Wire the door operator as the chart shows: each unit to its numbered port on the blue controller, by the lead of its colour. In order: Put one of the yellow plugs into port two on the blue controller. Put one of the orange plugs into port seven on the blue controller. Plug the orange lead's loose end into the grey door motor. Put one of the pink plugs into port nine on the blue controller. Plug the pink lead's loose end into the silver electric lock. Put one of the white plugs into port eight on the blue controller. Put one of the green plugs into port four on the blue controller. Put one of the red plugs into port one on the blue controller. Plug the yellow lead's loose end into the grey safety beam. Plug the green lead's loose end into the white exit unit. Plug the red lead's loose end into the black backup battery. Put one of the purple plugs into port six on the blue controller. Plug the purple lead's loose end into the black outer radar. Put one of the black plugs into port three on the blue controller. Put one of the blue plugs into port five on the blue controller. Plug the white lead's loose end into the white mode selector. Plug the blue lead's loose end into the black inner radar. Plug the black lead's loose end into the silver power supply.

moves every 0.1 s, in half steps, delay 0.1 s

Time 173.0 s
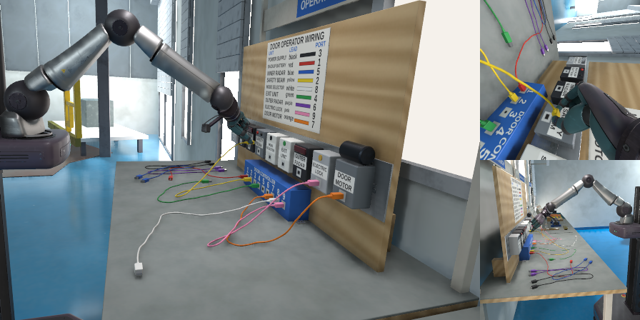C512 R510547568570568521470500595004t515533624i516558626m507545563r490543556l478542551e412462513

R501538502507500508500
R504548503
R506542503
R504524503
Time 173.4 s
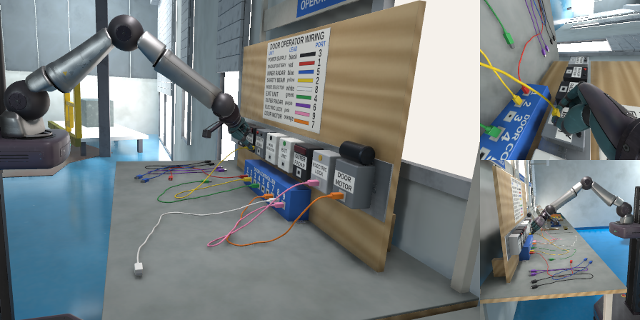C512 R511553568567570523470497595004t515533624i516558626m507545563r490543556l478542551e416467513

hold
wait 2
R499500498
hold
hold
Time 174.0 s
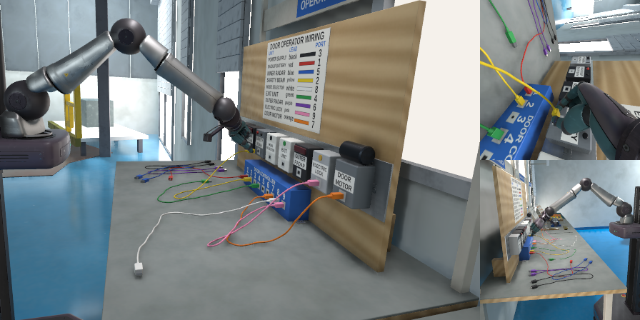C512 R512555569567570523470497595004t515533624i516558626m507545563r490543556l478542551e417468513

hold
R502498499
R505498502
R508498502
R511498503
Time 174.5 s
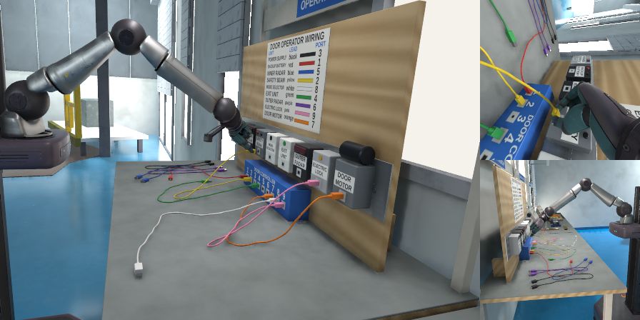C512 R512555569567570523470497595004t515533624i516558626m507545563r490543556l478542551e417469513

R511498503
R511498503
R511498503
hold
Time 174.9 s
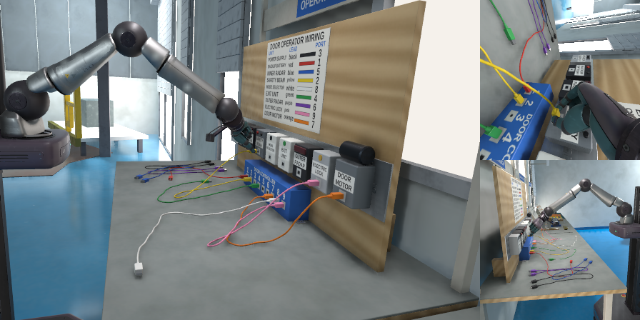C512 R514555569567570524470497595004t516533624i516558626m507545563r490543556l478542551e418470514

hold
hold
R509498500498500501500
R513498499496498500500t502526489i505475488m500500501r500500501l500500501
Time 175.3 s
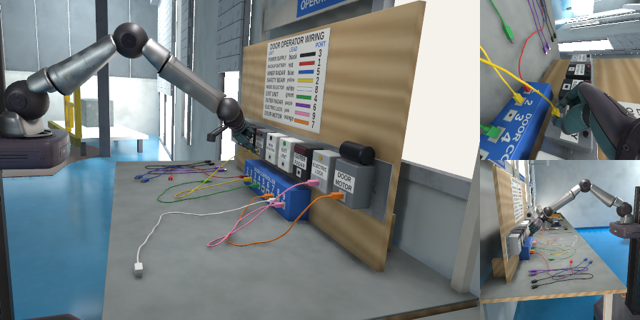C512 R514555570567570524470497595004t516533624i516558626m507545563r490543556l478542551e418470515

R519496501t504535483i507467481
R522498499t503535482i507466480
R525498500i507466481r500500499
R527498499t502534483m500500499l501500499
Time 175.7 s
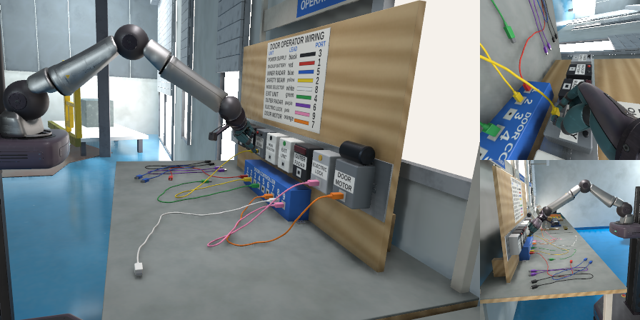C512 R516555570566571523469498595002t517534624i516558625m507545564r490543557l478542552e419472516

R521498500500502500500
hold
hold
hold
